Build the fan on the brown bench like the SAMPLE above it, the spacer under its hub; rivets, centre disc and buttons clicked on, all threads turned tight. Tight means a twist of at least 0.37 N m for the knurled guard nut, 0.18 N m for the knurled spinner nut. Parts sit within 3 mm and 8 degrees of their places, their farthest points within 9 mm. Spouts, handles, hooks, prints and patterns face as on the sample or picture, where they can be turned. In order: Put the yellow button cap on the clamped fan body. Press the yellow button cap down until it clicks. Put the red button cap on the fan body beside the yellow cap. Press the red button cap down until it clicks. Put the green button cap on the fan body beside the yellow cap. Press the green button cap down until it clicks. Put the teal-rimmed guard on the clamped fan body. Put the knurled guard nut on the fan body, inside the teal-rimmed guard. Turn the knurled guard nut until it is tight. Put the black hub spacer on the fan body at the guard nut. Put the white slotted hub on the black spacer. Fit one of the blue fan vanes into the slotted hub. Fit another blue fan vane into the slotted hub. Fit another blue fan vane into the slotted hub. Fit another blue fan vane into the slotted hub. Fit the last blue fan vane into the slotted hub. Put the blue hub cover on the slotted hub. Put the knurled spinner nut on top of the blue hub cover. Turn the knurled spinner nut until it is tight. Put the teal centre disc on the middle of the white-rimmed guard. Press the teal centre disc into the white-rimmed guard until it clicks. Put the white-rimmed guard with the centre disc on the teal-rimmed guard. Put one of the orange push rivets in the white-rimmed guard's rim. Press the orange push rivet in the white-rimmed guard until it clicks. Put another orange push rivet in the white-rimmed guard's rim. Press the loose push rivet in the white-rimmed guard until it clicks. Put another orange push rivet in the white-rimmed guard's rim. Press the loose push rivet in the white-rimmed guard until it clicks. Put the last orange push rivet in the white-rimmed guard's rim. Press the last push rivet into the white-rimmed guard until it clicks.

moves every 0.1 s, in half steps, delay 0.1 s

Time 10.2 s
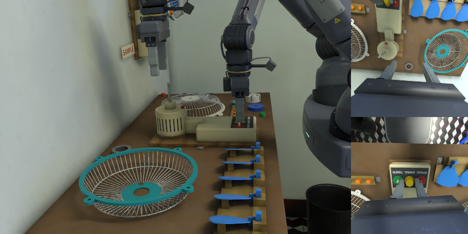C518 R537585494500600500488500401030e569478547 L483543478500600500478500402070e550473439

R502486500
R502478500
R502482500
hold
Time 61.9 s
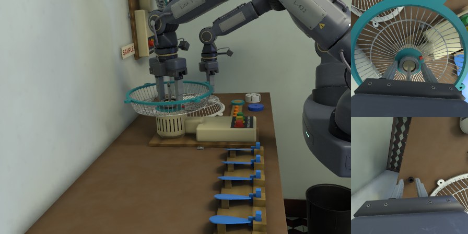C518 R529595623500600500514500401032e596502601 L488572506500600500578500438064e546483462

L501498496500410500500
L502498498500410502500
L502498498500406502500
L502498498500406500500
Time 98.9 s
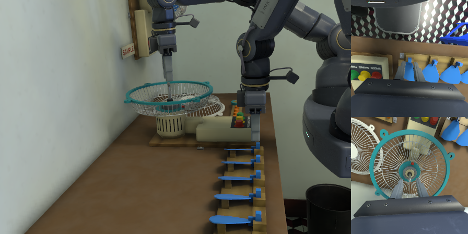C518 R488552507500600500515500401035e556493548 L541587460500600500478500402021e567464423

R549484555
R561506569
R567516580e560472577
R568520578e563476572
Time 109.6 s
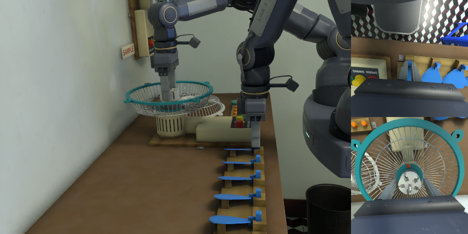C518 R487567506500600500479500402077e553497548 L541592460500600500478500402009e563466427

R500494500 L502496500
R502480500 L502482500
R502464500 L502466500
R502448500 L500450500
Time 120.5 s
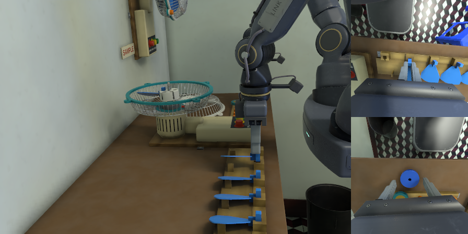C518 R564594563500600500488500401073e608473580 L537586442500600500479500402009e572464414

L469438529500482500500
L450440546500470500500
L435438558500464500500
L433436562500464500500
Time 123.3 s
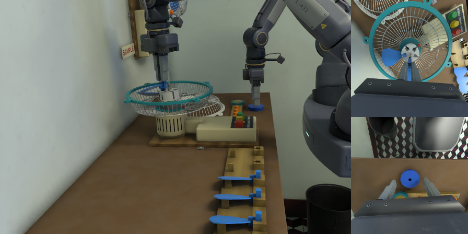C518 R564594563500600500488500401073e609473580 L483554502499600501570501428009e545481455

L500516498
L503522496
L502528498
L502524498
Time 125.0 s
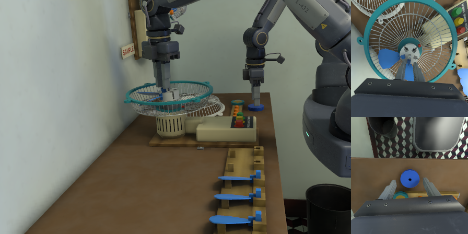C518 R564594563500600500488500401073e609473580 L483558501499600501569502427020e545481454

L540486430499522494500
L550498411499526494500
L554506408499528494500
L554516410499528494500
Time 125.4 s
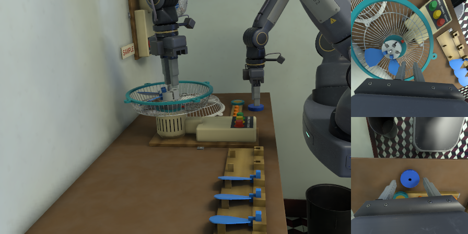C518 R564594563500600500488500401073e608473580 L493555484503600500555498416023e553472439

L554524410499530494500
L554530412501530496500
L553536414501530496500
L554540418501530496500
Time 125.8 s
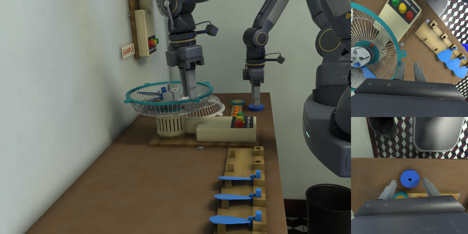C518 R564594563500600500488500401073e608473580 L505561465507600499534497406023e561467426

L554544420501530496500
L554546420501530494500
L552546422501530496500
L552548420503530496500
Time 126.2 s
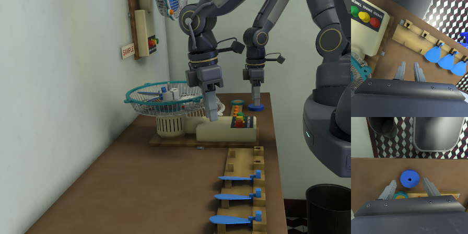C518 R564594563500600500488500401073e608473580 L515570450510600498514497401023e565466419

L552546422503530496500
L551544426501528496500
L551544427501528496500
L541536440503522496500
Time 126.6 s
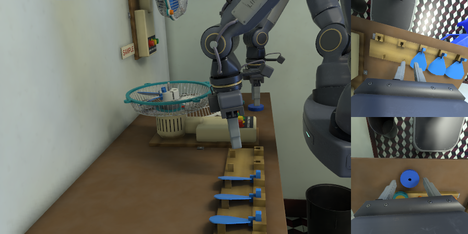C518 R564594563500600500488500401073e608473580 L526581432512599498492499400023e569466412

L530524456502516498500
L518512475500510498500
L508504491
hold
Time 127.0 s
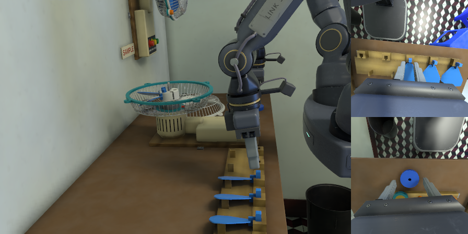C518 R564594563500600500488500401073e608473580 L533587423513599498478501402023e570466409

hold
hold
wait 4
L502510500
L502518500
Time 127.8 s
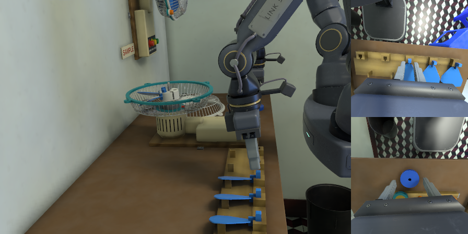C518 R564594563500600500488500401073e608473580 L533587422514599497478500402023e570466409

L502522500
L502518500
L500510498
L500502498
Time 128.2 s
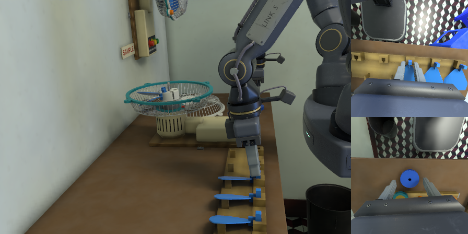C518 R564594563500600500488500401073e608473580 L533591423514599497478500402023e566468410

hold
L502498500500500502484
hold
hold
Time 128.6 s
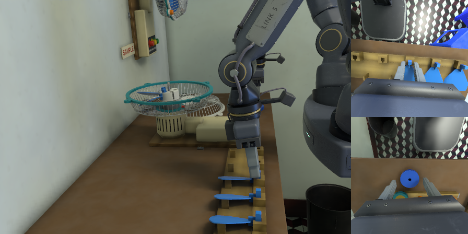C518 R564594563500600500488500401073e608473580 L533592423513599497478500402023e566468410

hold
hold
hold
hold
hold
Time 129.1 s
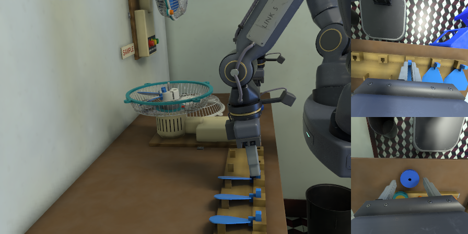C518 R564594563500600500488500401073e608473580 L533591422513599497478500402009e566468410

L502482500
L502462500
L500448502500498500500
L499446506500494500500
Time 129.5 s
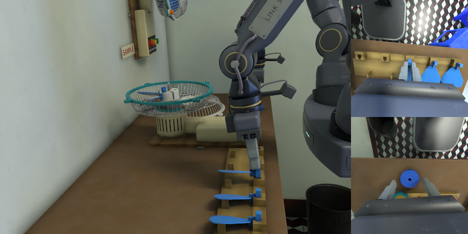C518 R564594563500600500488500401073e608473580 L533586423513599497479500402009e569466409

L494454513500486502500
L490464523500478502500
L487466530499472504500
L484464534499466504500
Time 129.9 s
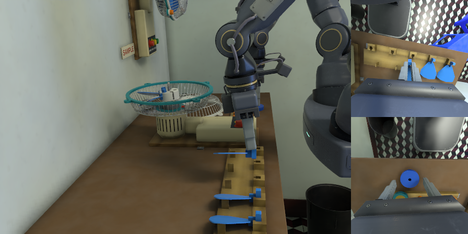C518 R564594563500600500488500401073e608473580 L531577427512599498491499400009e576464409

L483464538499464504500
L481466537499464504500
L481468537499464504500
L481468541499464504500
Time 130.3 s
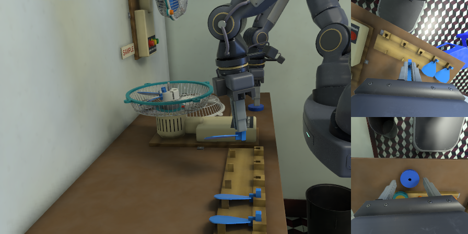C518 R564594563500600500488500401073e608473580 L527569435509600500519499402009e579463410

L479472543500464502500
L479478541502464502500
L477478543502464502500
L477480543502464502500
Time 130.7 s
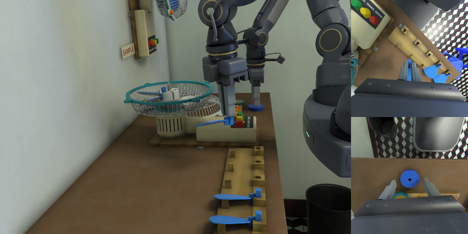C518 R564594563500600500488500401073e608473580 L522563444507600502545499411009e577463412

L476480547502462502500
L478480545500464502500
L479482543500466502500
L476480545502464502500
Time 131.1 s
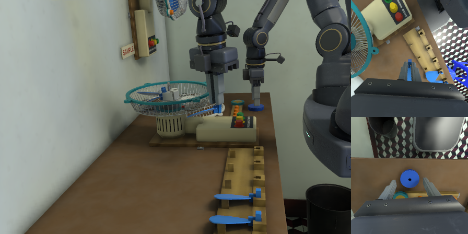C518 R564594563500600500488500401073e608473580 L515559456504600504570500429009e572463418

L476480545502464502500
L476480545502464502500
L476482545502464502500
L476482545504464501500
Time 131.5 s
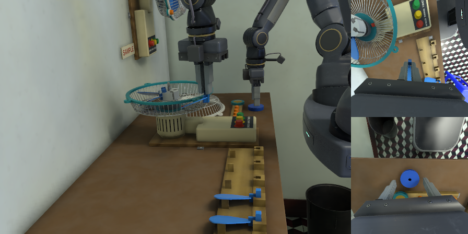C518 R564594563500600500488500401073e608473580 L510555464502600506586501448009e570463422

L476482545504464501500e478506521
L476482545502464500500
L475486542502464500500
L476490545504464501500
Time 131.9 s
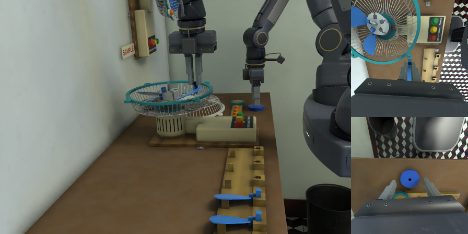C518 R564594563500600500488500401073e608473580 L505551475500600508597502474009e565464427

L477492543504464501500
L476494545504464501500
L477498543504464501500
L476502545504464501500
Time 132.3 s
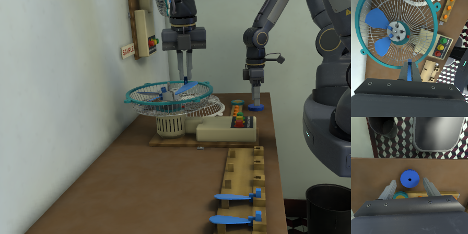C518 R564594563500600500488500401073e608473580 L499550485497599510600502502009e561466435

L476506545504464501500
L477508543504464499500
L479508541504466499500
L480510537504470501500
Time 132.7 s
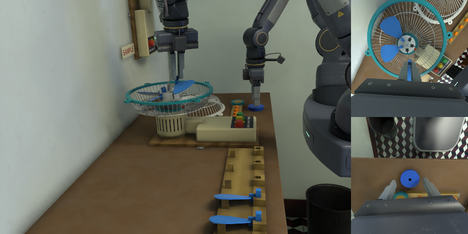C518 R564594563500600500488500401073e608473580 L493552496495599512595501533009e557470445

L483508528504476501500
L489504516502486500500
L497502508500494500500
hold
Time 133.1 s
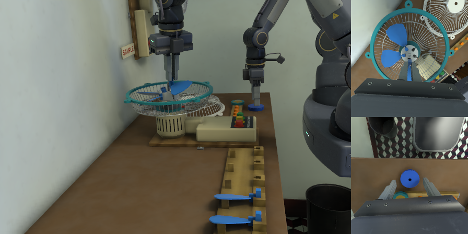C518 R564594563500600500488500401073e608473580 L490553501494599512590500544009e555472449

hold
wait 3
L501498496
hold
hold
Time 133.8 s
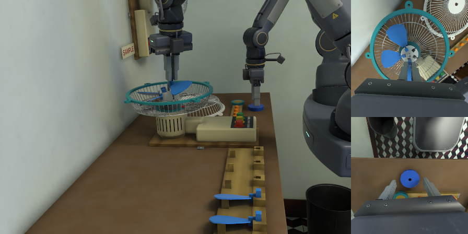C518 R564594563500600500488500401073e608473580 L490554501494599512590500544009e555472450

hold
L501506496502502502500
L501514494501504504500
L501514494
L501514496
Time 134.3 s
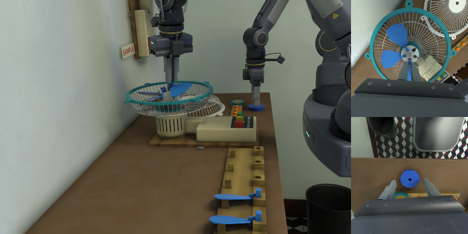C518 R564594563500600500488500401073e608473580 L490555500492599513590501543009e555472449

L500522498
L502528498
L502524498
L502514498
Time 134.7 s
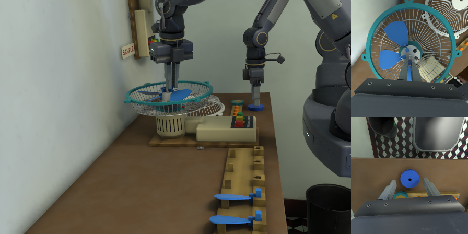C518 R564594563500600500488500401073e608473580 L490561500492599513590502543009e553473450

L500504498
hold
hold
L502502498498500500511
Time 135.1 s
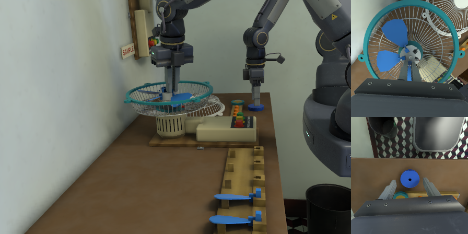C518 R564594563500600500488500401073e608473580 L490562500492599513590502543009e553473450

hold
hold
hold
hold
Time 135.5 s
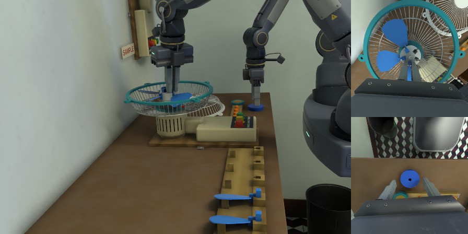C518 R564594563500600500488500401073e608473580 L490562500492599512590502543009e553473451

hold
L502486498
L502468498
L503460494500504500500
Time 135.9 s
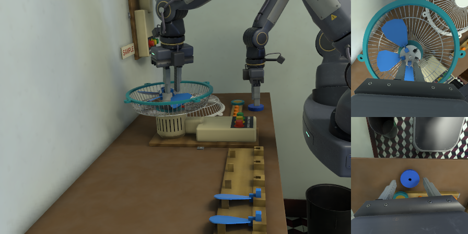C518 R564594563500600500488500401073e608473580 L490561500492599512591502542020e554473450

L506462487500510502503
L511472473498518502500
L517488458496526501500
L523502447496532501500
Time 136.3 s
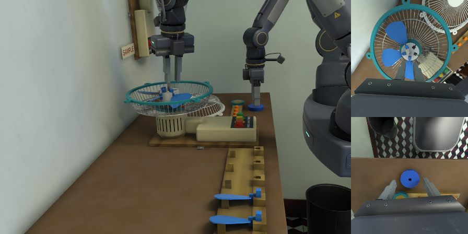C518 R564594563500600500488500401073e608473580 L491554497492599512593503535020e556471447

L524508443495536503500
L525510439495538503500
L524510441496538501500
L524510441496536501500
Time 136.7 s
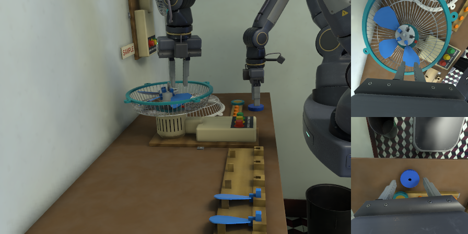C518 R564594563500600500488500401073e608473580 L496555485493599510599506509023e559467438

L526512440495536503500
L526512442496536501500
L525510439496536501500
L524510441496536501500
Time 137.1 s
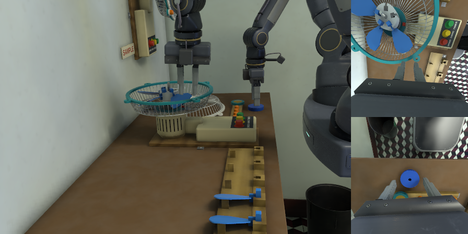C518 R564594563500600500488500401073e608473580 L501558472494599509598507481023e563465429

L526512442496538501500
L524512443496536501500
L525510439496536501500
L525510439496538501500
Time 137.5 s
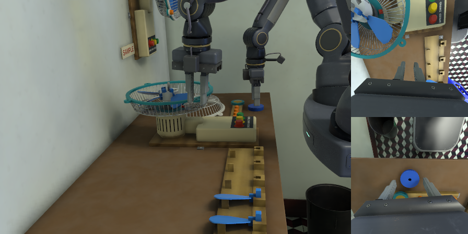C518 R564594563500600500488500401073e608473580 L506561460495600507589507454023e568464421

L524512441496536501500
L526514442498536500500
L526514442498538500500
L524516443496538501500
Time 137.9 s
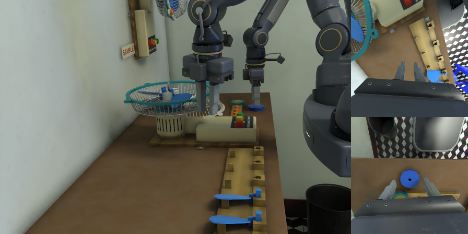C518 R564594563500600500488500401073e608473580 L511564446496600506572507431023e573463414

L524518443496536501500
L524520445496536499500
L524524443496538499500
L524526443496538501500
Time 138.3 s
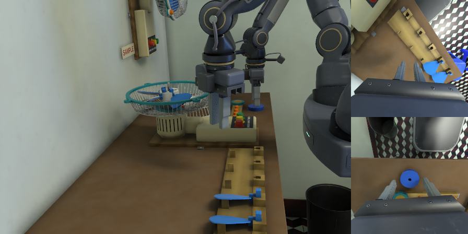C518 R564594563500600500488500401073e608473580 L516568434498600504550505413023e577463410

L524526445498536500500
L521528447498536500500
L521530447496536499500
L524534445496536499500
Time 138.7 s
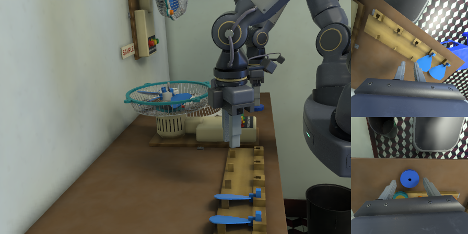C518 R564594563500600500488500401073e608473580 L521574422498600503523503403023e579463407

L524536445498538500500
L523536447498538500500
L521532451498534500500
L519526461498528500500
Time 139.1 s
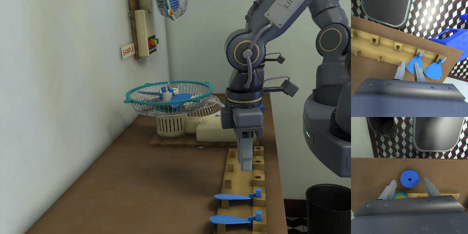C518 R564594563500600500488500401073e608473580 L526582410499600501495501400023e577465405

L513520472498520500500
L507510483498512500500
L503502492
L502500498
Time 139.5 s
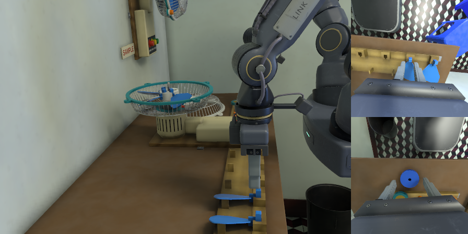C518 R564594563500600500488500401073e608473580 L529587403500600500478500402023e576466404

hold
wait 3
L502498502
hold
hold
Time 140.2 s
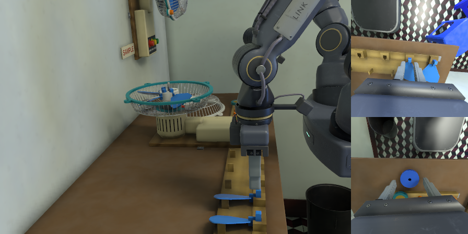C518 R564594563500600500488500401073e608473580 L529587404500600500478500402023e576466404

hold
L502508498
L502518498
L502522498
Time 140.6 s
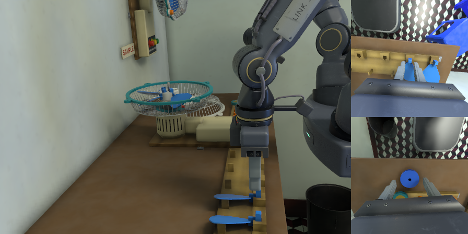C518 R564594563500600500488500401073e608473580 L529589403500600500478500402023e575466404

L502518498500502502500
hold
L502502500
hold
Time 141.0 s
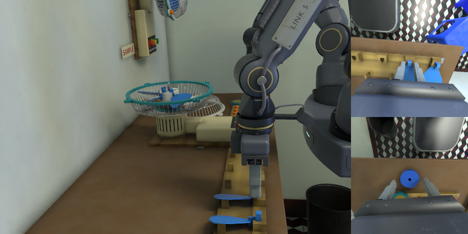C518 R564594563500600500488500401073e608473580 L529592403499600500478500403023e572467403

L502500500500500500484
L502498500
hold
hold
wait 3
